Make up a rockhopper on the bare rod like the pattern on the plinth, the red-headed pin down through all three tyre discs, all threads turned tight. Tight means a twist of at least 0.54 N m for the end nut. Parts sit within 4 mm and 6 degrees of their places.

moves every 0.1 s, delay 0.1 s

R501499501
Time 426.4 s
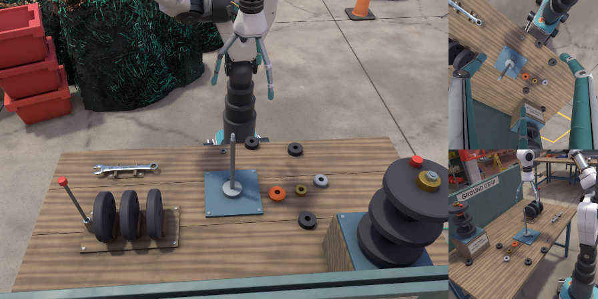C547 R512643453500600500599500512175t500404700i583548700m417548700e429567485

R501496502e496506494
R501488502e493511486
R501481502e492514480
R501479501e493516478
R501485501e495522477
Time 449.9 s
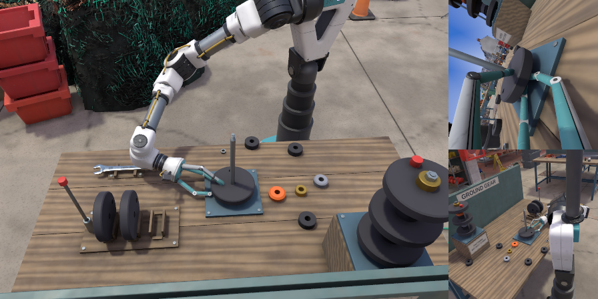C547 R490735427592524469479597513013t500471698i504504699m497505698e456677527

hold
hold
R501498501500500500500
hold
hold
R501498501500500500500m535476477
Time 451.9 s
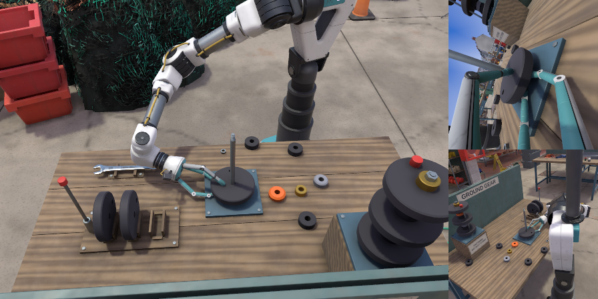C547 R491735427591529469475596515024t500468698i512507700m494508697e455675529

R503495501501500502500t500494501i520511500m469510503
R504496500501500502500t500502501i508504500m475507502
R502497500t500504500m498501500
Rt500505500i498500500m508497500
Rt500504500i497499500m511496500
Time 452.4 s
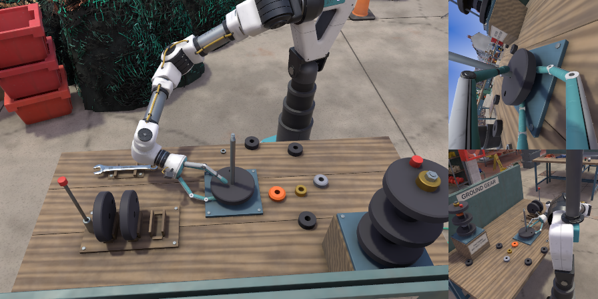C547 R491734426589532469472595516066t500460699i531517699m462519700e454672530

Rt500505500
Rt500504500i498499500m503499500
Rt500504500i498500500m502500500
Rt500503500i499500500m502500500
Rm502500499
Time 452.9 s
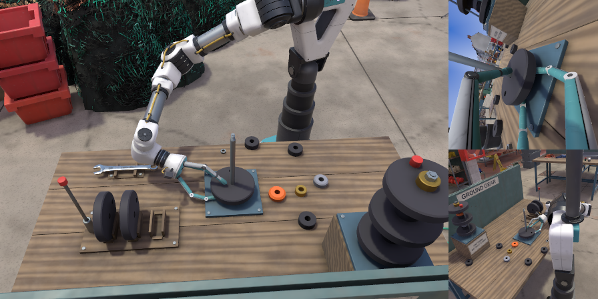C547 R491734426589532469472595516053t500466699i528516699m471516700e454672530

R501500500m502499499
Rt500501500
Rm502499500
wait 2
R498498501
R495498502i499500500
R490498504
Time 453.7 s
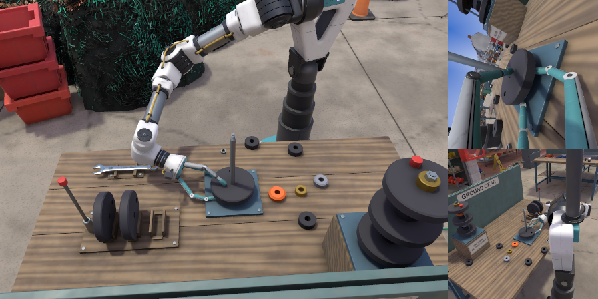C547 R491734426590532469472595516051t500468699i528516699m473516699e454672529

R484498507m499500500
R479495509
R475490510
R476480510m499500500
R478470509500499500500
